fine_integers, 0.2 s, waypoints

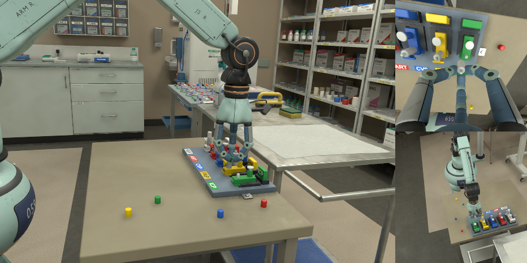R 557 -38 90, -1 -1 -100, -39 -92 1, 9, tips 0 -14 146, 12 7 146, -8 5 146. Base. Camera 262 -757 374, 26 92 -28, 96 -26 4
55658,-3845,8979,30698,-6203,-113,895,0,-1436,14594,1202,705,14592,-786,467,14594,0,0,0

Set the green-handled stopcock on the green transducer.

56518,-4855,7479,30396,-7537,73,0,0,-356,14089,-165,-11,13814,616,-332,13700,14,6,-1
